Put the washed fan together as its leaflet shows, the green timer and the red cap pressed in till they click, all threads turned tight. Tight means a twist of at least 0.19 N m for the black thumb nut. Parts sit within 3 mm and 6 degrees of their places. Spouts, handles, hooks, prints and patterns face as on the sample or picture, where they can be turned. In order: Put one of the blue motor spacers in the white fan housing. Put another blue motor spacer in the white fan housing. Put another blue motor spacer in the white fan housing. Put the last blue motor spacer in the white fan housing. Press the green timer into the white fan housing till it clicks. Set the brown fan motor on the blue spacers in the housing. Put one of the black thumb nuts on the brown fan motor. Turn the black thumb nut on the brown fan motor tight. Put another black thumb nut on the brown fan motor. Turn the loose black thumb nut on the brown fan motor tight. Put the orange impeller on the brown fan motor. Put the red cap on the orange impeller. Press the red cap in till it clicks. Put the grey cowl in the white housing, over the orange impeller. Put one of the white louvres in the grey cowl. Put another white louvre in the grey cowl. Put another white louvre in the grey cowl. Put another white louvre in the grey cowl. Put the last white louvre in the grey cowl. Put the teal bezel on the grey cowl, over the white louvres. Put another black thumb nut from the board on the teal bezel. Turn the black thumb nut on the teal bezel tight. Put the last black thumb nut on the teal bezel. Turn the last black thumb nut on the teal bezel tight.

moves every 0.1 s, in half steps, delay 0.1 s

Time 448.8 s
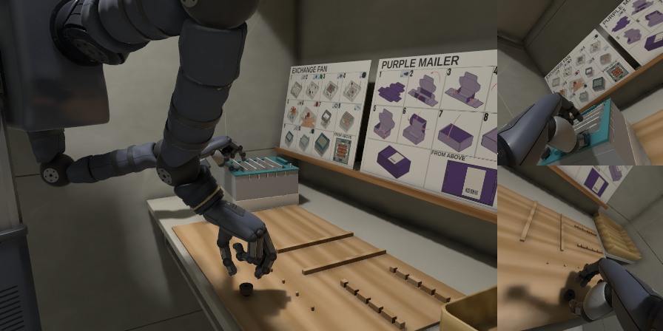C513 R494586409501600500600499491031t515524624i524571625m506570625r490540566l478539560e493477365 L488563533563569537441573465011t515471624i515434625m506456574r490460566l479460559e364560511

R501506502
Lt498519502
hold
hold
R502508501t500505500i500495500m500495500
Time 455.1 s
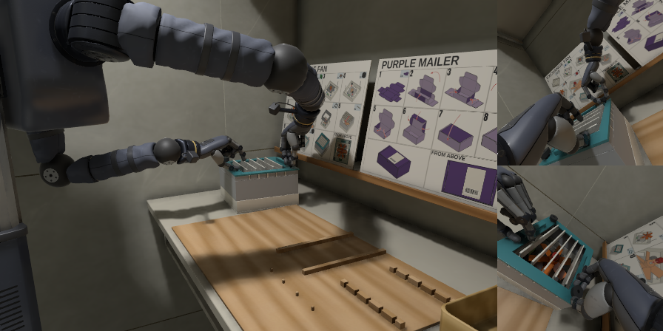C513 R528564539500600501470499595017t515530624i524563625m506562625r490543556l478542551e515498443 L488563533563569537441573465011t515471624i515434625m506456574r490460566l479460559e364560511

R502504501498548499500
R502504501498554499500
R502504501500558500500e505486491
R500504500499560502500e499514489
R500504500499566502500t503512497e493540494
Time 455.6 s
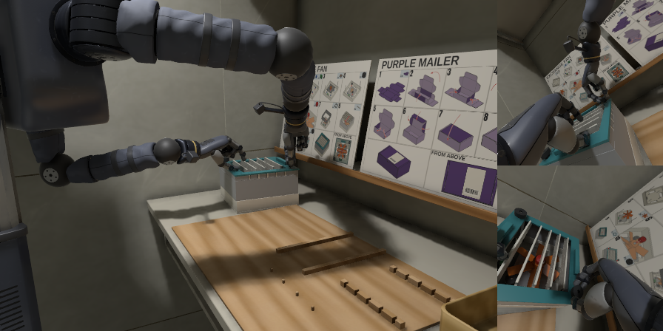C513 R528564539501600500514500599017t515530624i524563625m507562625r490543556l478542551e517491440 L488563533563569537441573465011t515471624i515434625m506456574r490460566l479460559e364560511

R501504502500570500500e487558502
R502504501500580500500
R502504501500590500500t503510498i499495499
R501502502500580500500t500504499i499498499m500498499
R501502502498558499500t499500500i500501500m500501500
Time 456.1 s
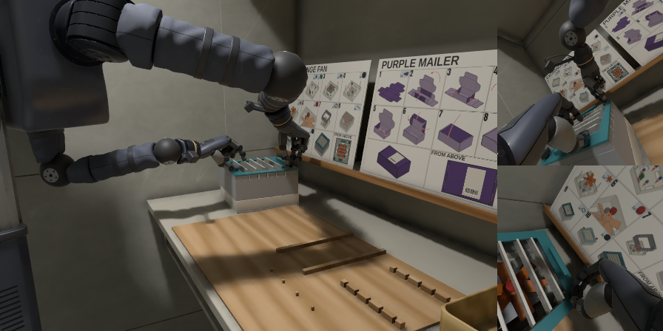C513 R528564539500600501575499566017t516530624i524563625m507562625r490543556l478542551e514502442 L488563533563569537441573465011t515471624i515434625m506456574r490460566l479460559e364560511

R502500501498516499500t499498500i500502500m500502500
R500498500499472502500t500497500i500503500m500503500
R501498498499438502500m500503500
R500498500500416500500t500499500e518472455
R502500501500412500500i500501500
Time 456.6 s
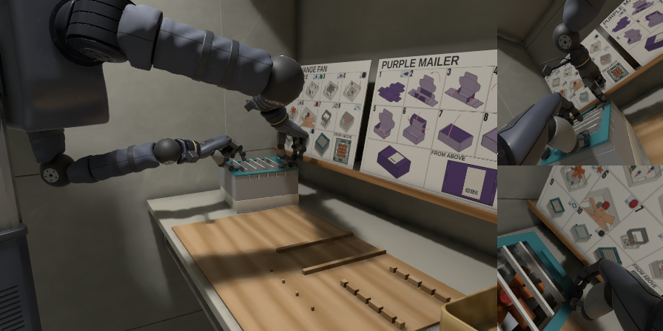C513 R528563539500600500575500566024t514527624i524566625m507566625r490543556l478542551e514503442 L489563533563569537441573465011t515471624i515434625m506456574r490460566l479460559e364560511

R502500501499424502500
R502502501499432502500i500501500m500501500r500498504l500500503
R504500501502434501500i500501500r500499504l500499503
R503500503502436501500 Lt499520501
R501502502500436500500r500499502l500500502
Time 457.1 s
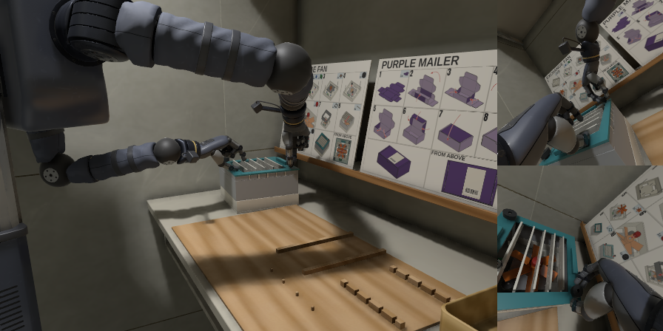C513 R528563538500600500513500599025t514527624i524567625m507567625r490542559l478541553e516498437 L489563533563569537441573465011t515471624i515434625m506456574r490460566l479460559e364560511

R501502502500434500500t500499500r500498503l500500502 Lt499520502
R501502502500436500500t501504500i500495500m500494500r500498506l501498506
R502502501500440500500l501498505
R500502500500452500500i500495500r500500504
R500504500498494499500t500504500i499500499m500499499
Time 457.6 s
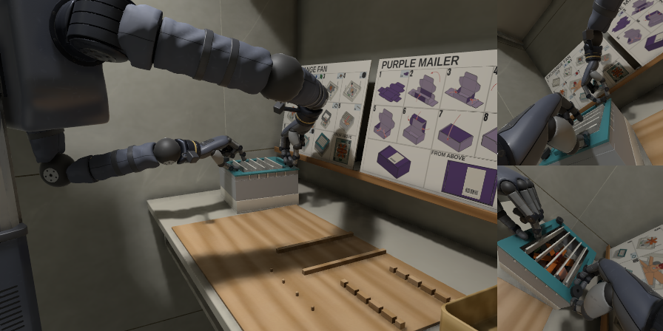C513 R528563539500600500455500589020t515529624i524565626m507564626r490540565l479539559e513502447 L488563533563569537441573465011t515471624i515434625m506456574r490460566l479460559e364560511

R500504500498536499500t500502499i499498499m500498499
R501502498500558500500t501508498i499496499m500496498r500501498l500500498
R500502500500566500500t502511497i499493499m499493498r500500497l501500497
R500502500500566500500t503511497m499492497
R500502500500566500500t503511497i499493498r500500497l501501497
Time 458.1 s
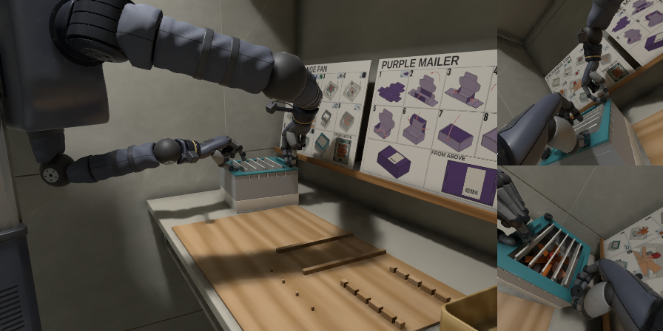C513 R528564539500600499483501599018t514531624i524564625m507563625r490540565l479539558e515501441 L488563533563569537441573465011t515471624i515434625m506456574r490460566l479460559e364560511

R500502500500568500500r500500497e499512481
R499502502500568500500l500500498e488544490
R499502502501574498500r500500497l500500498e477566501 Lt498519502
R499502502501594498500e466576523
R499502502500604500500t502507498i499496499m500495498
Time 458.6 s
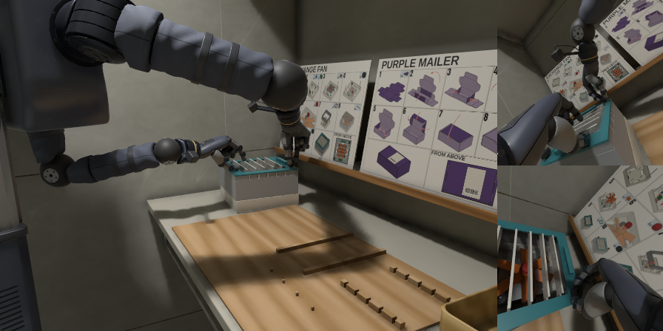C513 R528564539500600500546500589017t514531624i524563625m506563625r490540561l479539555e513508437 L488563533563569537441573465011t515471624i515434625m506456574r490460566l479460559e364560511

R499502502500586500500t500502500i500499500m500499500r500500501l500500501
R501502502499552498500t500499500i500501500m500501500
R502500501498502499500t500498500i500502500m500503500
R502500501498458499500t501497500i500503500m500503500r500500501
R502502501500426500500
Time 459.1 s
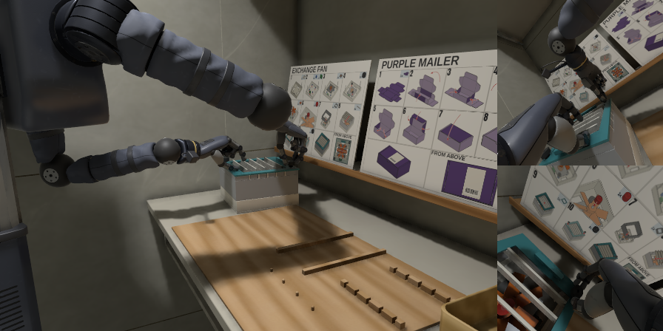C513 R528564539500600500587500550020t514529624i524565625m506564626r491540561l479540555e508516445 L488563533563569536441573465011t515471624i515434625m506456574r490460566l479460559e364560511

R502500501500410500500t500499500e524466455
R504500501500412500500
R502500501502420501500
R502502501501424502500t500499500m500501500r500500502l500500502
R504500501500424500500l501499502
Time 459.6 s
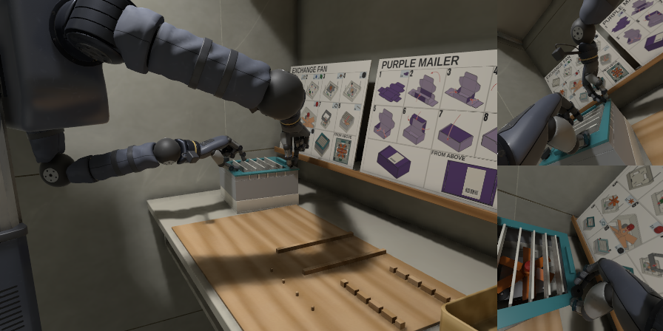C513 R528564538500600500528500596024t514527624i524567626m506567626r491540561l479540555e513509436 L488563533563569537441573465011t515471624i515434625m506456574r490460566l479460559e364560511

R503500503500424500500l500500502
R503502503500424500500t501500501i500498500m500499500r499500503l500500503
R501502502500430500500t501504501i500494500m500494500
R501502502500438500500
R501502502500472500500t500506500i500494500m500494500
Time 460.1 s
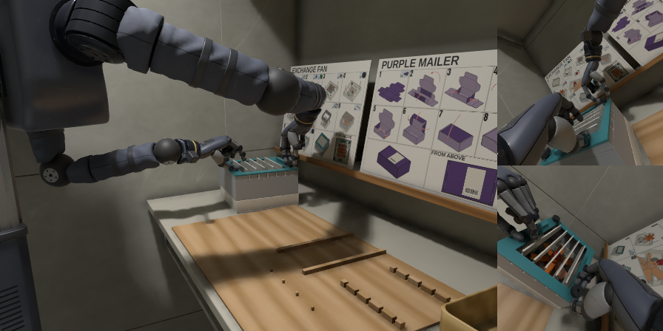C513 R528564539500600500460500592023t515527625i524566626m506566626r490540565l478539559e511508446 L488563533563569537441573465011t515471624i515434625m506456574r490460566l479460559e364560511

R502502501500518500500t500502499i500497499m500499499
R501502498500552500500t500508498i499496499m500498499 Lt498520502
R501502498500570500500t502513496i499495498m500496498r500501498l501500498e516496440
R501502498500576500500t503515496i498493498m500493497r500500497e510500447
R500502500500578500500i499492498m500492497l501500497e494528465
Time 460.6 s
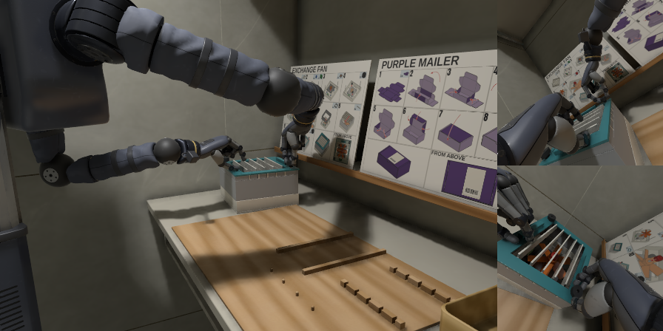C513 R528564539500600500479500598018t513530624i524563626m506563626r490540565l479539559e512508441 L488563533563569537441573465011t515471624i515434625m506456574r490460566l479460559e364560511

R499502502500582500500r500500497e478554483
R499502504500584500500i499491497r500500497l501500498e462574501
R499502502500594500500l500500498e453574524
R499502502500604500500t503512497i498493498m499494498r500500498
R499502502499594498500t501505499i499497499m500497499r500500499
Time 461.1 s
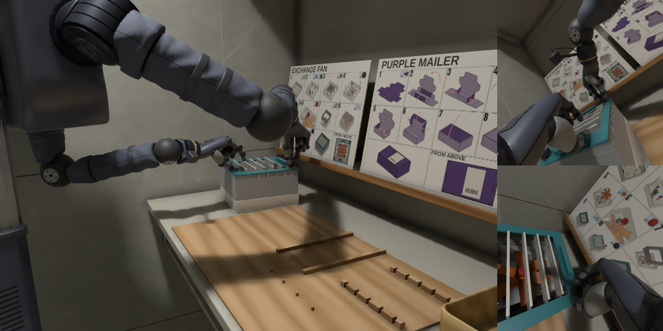C513 R528564539499600500555500583017t514531624i525563626m506563625r490540561l479539555e506522439 L488563533563569537441573465011t515471624i515434625m506456574r490460566l479460559e364560511

R499502502499572498500t500499500i500501500m500501500r500500501l500500501
R501502502498526499500t500498500i500502500m500502500
R501500502498478499500t500497500i500503500m500503500
R502500501500436500500t500496500i500504500m500504500
R502502499500408500500
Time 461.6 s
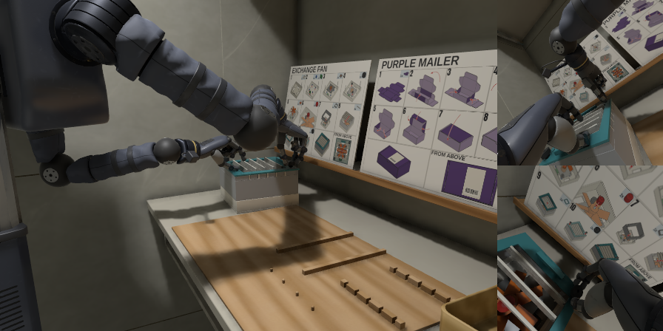C513 R528564539500600500584500554021t513528625i524565626m506565626r490540561l478539556e501526445 L488563533563569536441573465011t515471624i515434625m506456574r490460566l479460559e364560511

R502500499500402500500t501498500i500503500r500500502l501500502
R502498501500408500500i500501500e527464479
R503500503502412501500i499500500r500500502l500500502
R505502504501412502500t501500500r500500502l500500502
R504502501499414502500r500500502
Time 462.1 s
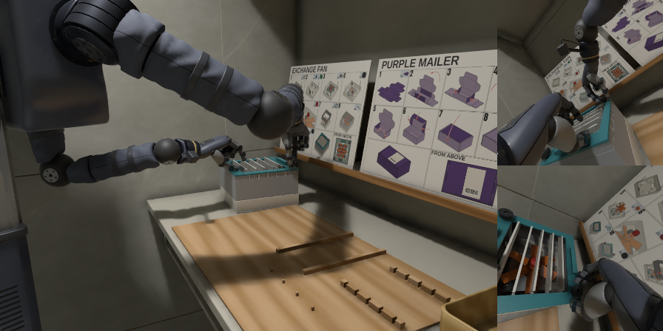C513 R528563538501600500514500599028t514525625i524569626m506568626r490540563l479539557e508519438 L488563533563569537441573465011t515471624i515434625m506456574r490460566l479460559e364560511

R501500502500418500500t501506500i500494500m500494500r500500502
R501502502502428501500l500500501
R501502502502448501500i500493500m500494500
R502502501500494500500t500500499i500498499m500498499
R502502501498540499500t500506498i499496498m500497498l501500500
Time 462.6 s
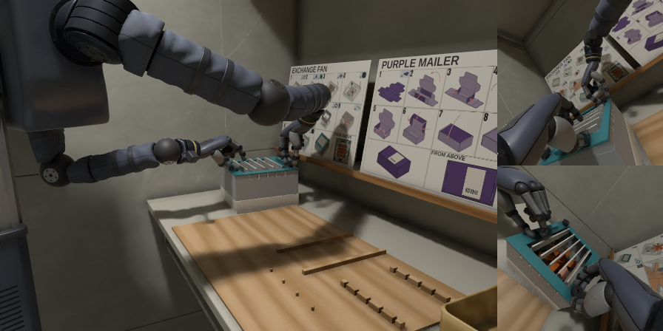C513 R528564539500600500448500586020t516529625i524564626m506564626r490540566l478539559e507514451 L488563533563569537441573465011t515471624i515434625m506456574r490460566l479460559e364560511

R501502498498568499500t500512497i499495498m500496498r500500498l501500497
R500502500500582500500t501514496i499494498m500493497r500500497e494534444
R500502500502590501500t502511497e474558463
R502502501500592500500t502511497m499492497r500500497l501500498e465560483
R501502502500594500500r500500497l501501498
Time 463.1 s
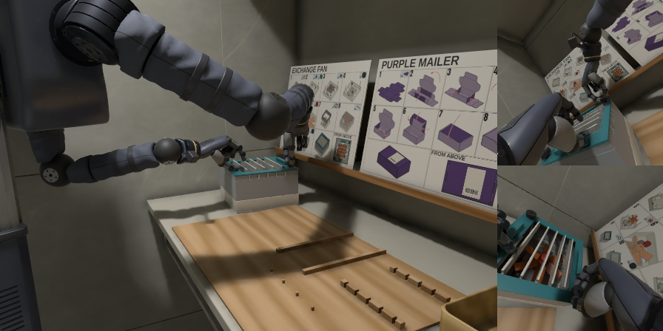C513 R528564539500600500507500600017t514531624i524563625m507564626r490540563l479539557e505522439 L488563533563569537441573465011t515471624i515434625m506456574r490460566l479460559e364560511

R501502502498602499500i499494498l501501498
R502502501500606500500t501509498i499495499m500494498r500500498l500500498
R502502501501590498500t500503499i500498499m500498499r500500501l500499500
R502502501499564498500t500499500i500501500m500501500l500499501
R502500501498516499500t500498500i500502500m500502500
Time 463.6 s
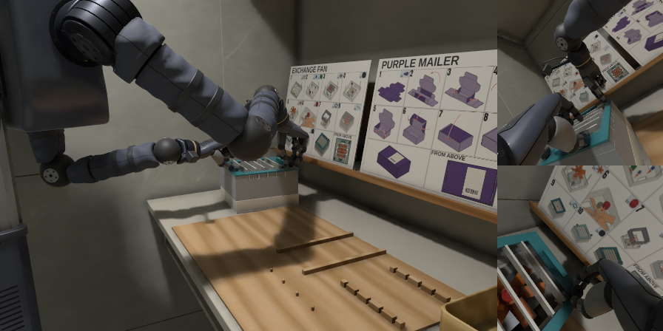C513 R528564539500600501583500556018t515531624i524563625m506564626r490539560l479540554e497532446 L488563533563569537441573465011t515471624i515434625m506456574r490460566l479460559e364560511

R502500501498468499500t500497500i500503500m500503500 Lt497520501
R502500499500428500500
R502502499499402502500i500502500
R504500501499396502500
R501500502502400501500 Lt498520502
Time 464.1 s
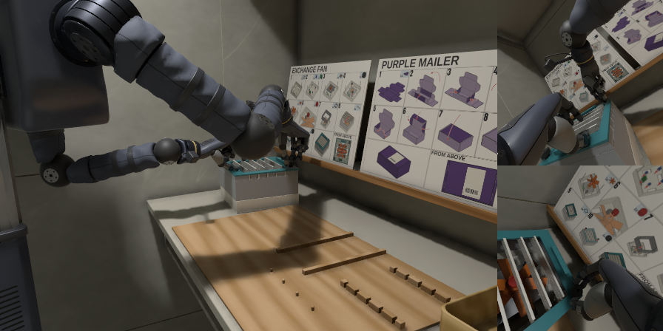C513 R528564538500600499558501581025t515527624i524567625m506568626r490539562l479539555e500529441 L489563533563569537441573465011t514471624i515434625m506456574r490460566l479460559e364560511

R501500502502404501500e526460504
R503500503501408502500r500500502l500500502
R505500504501410502500t500501500i499498500m500498499r500501504l500500504
R501500502502420501500t500504500i499500500m500494499 Lt499520502
R501500502502436501500m500495500
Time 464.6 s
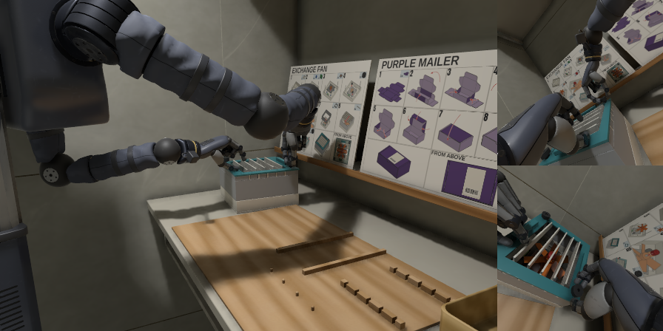C513 R528564538500600499472501596025t515527624i524567625m506568626r490540564l479539557e506520445 L489563533563569537441573465011t515472624i515434625m506456574r490460566l479460559e364560511

R501500502500460500500t500504500i500501500m500501500
R501502502500484500500t500499500i500499500m500499500
R502502501t500505499i500497500m500497499r500500499l500500499 Lt498519502
Rt500508498i500495499m500495498r500500497l500500497
Rt500506498i500497499l501500497
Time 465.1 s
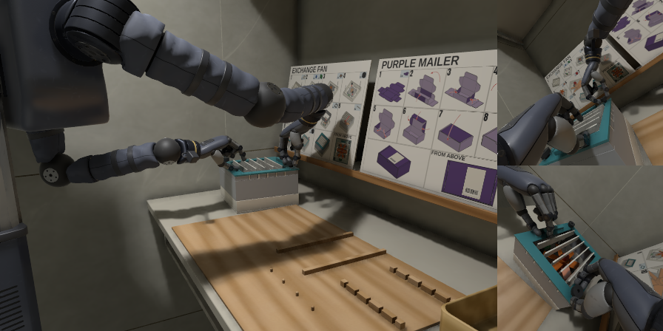C513 R528564539500600500443500582021t515529624i523566625m506565626r490540566l479539559e505515453 L488563533563569537441573465011t515471624i515434625m506456574r490460566l479460559e364560511

R501502502500516500500t500507498i500497499m500495498r500500497
R499500502500540500500t500508498i500497499r500500497l501501498
R500502500500566500500l500500498
R499502502500586500500r500500497l500500498e476562449
R499502502500598500500i499498500r500500497l500500498e455576468
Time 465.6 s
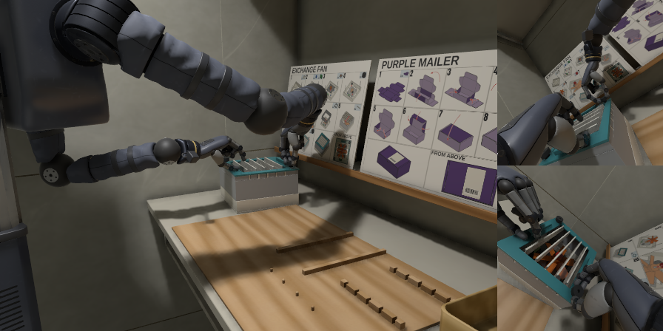C513 R528564538500600500469500595018t515531624i524564625m506564625r491540561l479540555e506519446 L488563533563569537441573465011t515471624i515434625m506456574r490460566l479460559e364560511

R502502501500602500500t502509498i499497500m500494498l500501498
R502502501500604500500t502510497m500493498r499501497l500501498e463542499
R501502502500610500500t502512497i499495499l500501498
R501502502500608500500t501508498i499497499m499494498r500501499l500500499
R501502502500588500500t500502500i500499500m500498500r501500501l500500501
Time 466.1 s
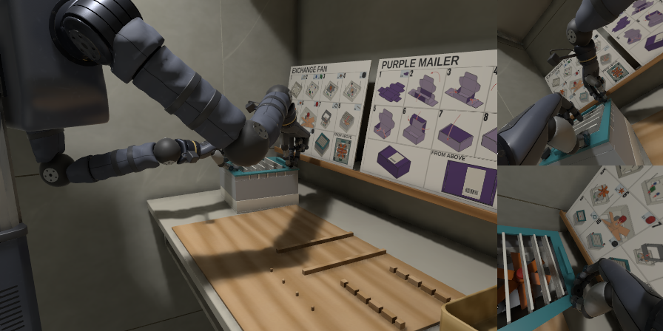C513 R528564539500600500561500579018t515531624i524564625m507565625r490541557l479541552e494535443 L488563533563569537441573465011t515471624i515434625m506456574r490460566l479460559e364560511

R501502502498556499500t500499500i500501500m500501500
R502500501498506499500t500498500i500503500m500503500r500499501
R502502499498460499500t500498500i500504500
R504502499498420499500i500503500m500502500
R502500501499394502500t500499500i500501500m500501500
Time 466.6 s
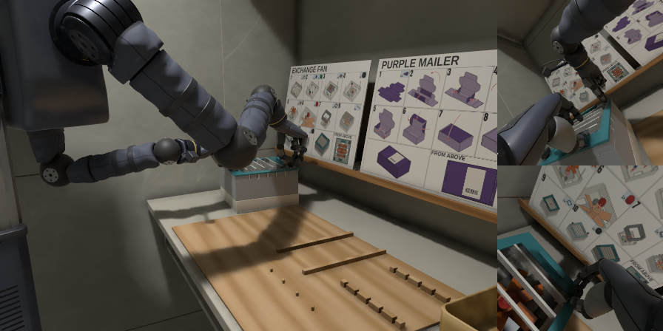C513 R528564539500600500581500558023t515529624i523567625m506567626r491540558l478541553e491537448 L488563533563569536441573465011t515471624i515434625m506456574r490460566l479460559e364560511

R502500501499390502500t500498500r500500502l500500502
R504500501502396501500r500500504 Lt499519503
R503500503502400501500r500499503 Lt499518503
R503500503501400502500t500499500r500500502l500500502
R503500503501410502500t500505500i500495500m500494500r499500505l501498505
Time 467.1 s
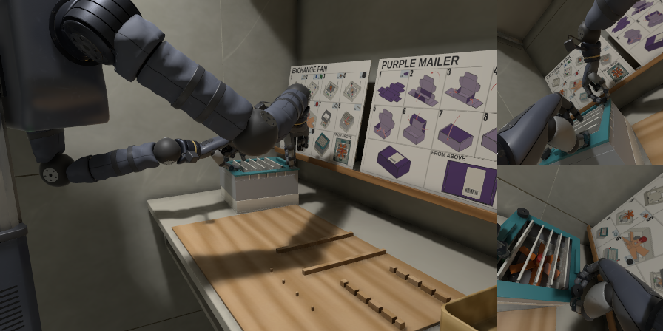C513 R528564538501600499497501600026t515527624i523568625m506568626r491540561l478541555e501527443 L488563533563569537441573465011t515471625i515434625m506456574r490460566l479460559e364560511

R501502502502428501500 Lt499519501
R501502502502462501500i500495500m500494500
R502502501500510500500t500499500i500494500m500501499l500500501 Lt499520501
R500504500500552500500t500503499i500499500m500498499
R500504500500582500500t500508498i500497499m500495498r500501498l500501499e467568457
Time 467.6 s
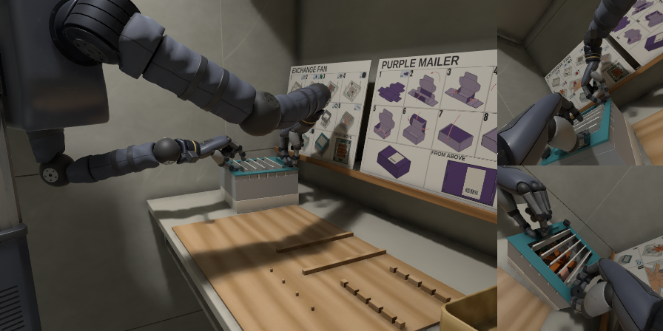C513 R528564539500600500453500588019t515529625i524563626m506564626r490540566l479539560e503521452 L488563533563569536441573465010t515471624i515434625m506456574r490460566l479460559e364560511

R502504501500600500500t501513496i499497498m499492497r500500497l501500497e445582473 Lt498520501
R504502501500606500500t501513497i499495498m499491497l501500497
R502502501500608500500m499491497r500500497l501500497e454546499
R502502501500612500500r500500497l501500497 Lt498520502
R502502501500610500500t501508498i499496499m500493498r500500498l500500498
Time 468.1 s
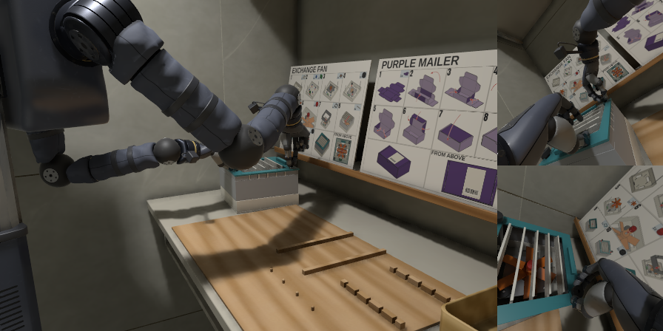C513 R527564539500600500541500591017t515531624i524562625m506565626r490540563l479539557e492537445 L488563533563569537441573465011t515471624i515434625m506456574r490460566l479460559e364560511

R502502501498590499500t500503499i500499500m500497499r500500501l500500501 Lt498520502
R502502501498560499500t500499500i500501500m500501500e481500536
R502502499498512499500t500497500i500502500m500502500
R502502499498464499500t500496500i500503500m500503500r500500501 Lt497520502
R504502499500422500500
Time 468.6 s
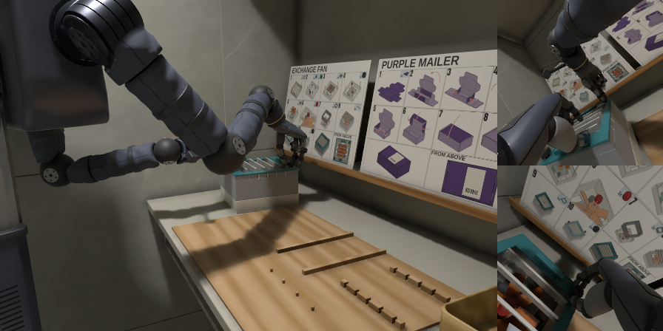C513 R527564539500600500588500548020t516530624i524564625m506566626r490540563l479539557e484540453 L488563533563569536441573465011t516471624i515434625m506456574r490460566l479460559e364560511

R504500499499394502500
R504498501499388502500
R503498503502390501500
R501500502502392501500
R504500501502394501500t500501500i499498500m500498499r500501503l500500503
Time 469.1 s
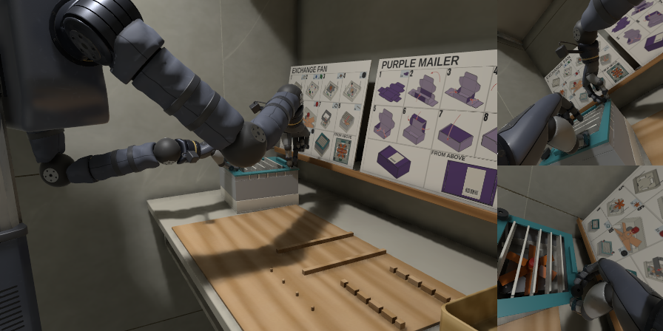C513 R528564538500600499517501599025t515527624i524567626m506568626r490540563l479539557e496533444 L489563533563569537441573465011t514471624i515434625m506456574r490460566l479460559e364560511

R503500503503406503500t500506500i500494500m500493499
R503500503501428502500i500499500
R501500502502470501500m501500500
R502500501500518500500t499501499i499497499m500499499
R500502500500560500500t499506498i499494499m500497498r500500498l500500499e479550460
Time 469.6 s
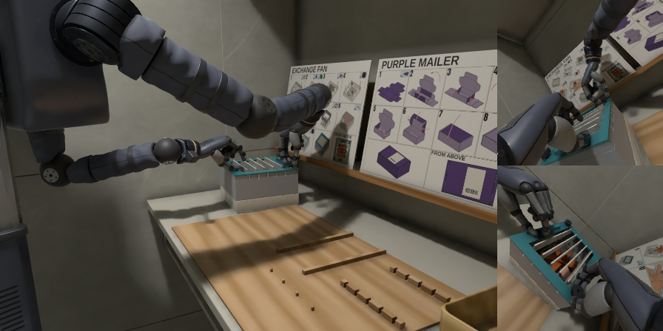C513 R528564539500600500448500586020t516530625i524565626m506565626r490541566l479539560e501522455 L488563533563569536441573465011t515471624i515434625m506456574r490460566l479460559e364560511

R500502500500590500500t500510497i499491498m500492497r500500497l501500497
R502502501500604500500t502511497e463560457
R502502501500606500500t503512497r500500497
R502502501500606500500r500500497l501500497
R501502502500610500500t503511497
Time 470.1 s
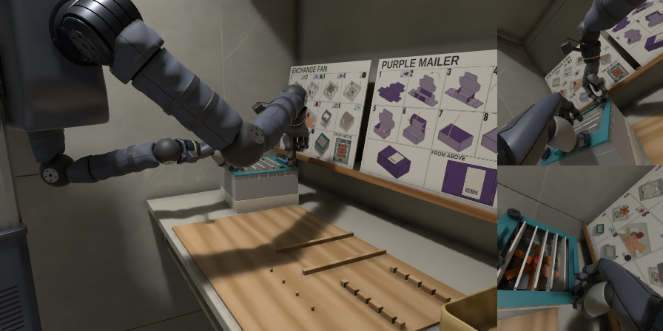C513 R528564538500600500526500597017t514532624i524563626m507565625r490540563l479539557e493536445 L488563533563569536441573465011t515471624i515434625m506456574r490460566l479460559e364560511

R501502502498608499500t502507498i499495499m499495499l500500499 Lt498520501
R502502501498586499500t500502500i500499500m500499500r500500501l500500501
R502500501499552498500t499499500i500501500m500501500r500500502e485500529
R502500501499502498500t499498500i500502500m501503500l500500502
R502502499498454499500t500497500i500503500m500504500l500500501
